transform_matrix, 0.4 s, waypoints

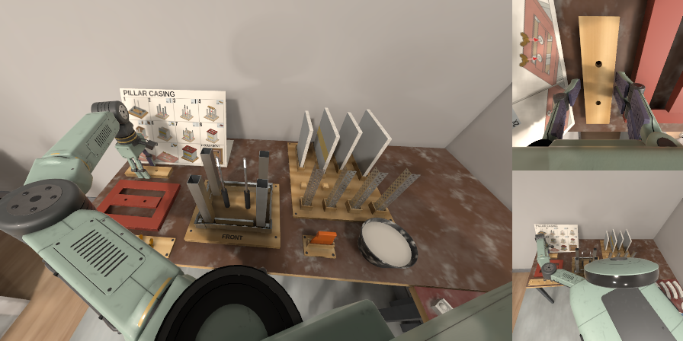R 834 255 15, -1 0 -100, -93 36 1, 57. Base. Head -17 47. Camera 232 -24 529, 65 -20 -73, -30 -95 0
matrix: -0.362 -0.932 -0.006 0.834 -0.932 0.362 0.002 0.255 0.000 0.006 -1.000 0.015; gripper: 0.057
base: 0.000 0.000 0.000
head: -0.302 0.819

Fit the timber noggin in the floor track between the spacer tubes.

matrix: -0.362 -0.932 0.004 0.834 -0.932 0.362 0.000 0.256 -0.001 -0.003 -1.000 0.014; gripper: 0.034
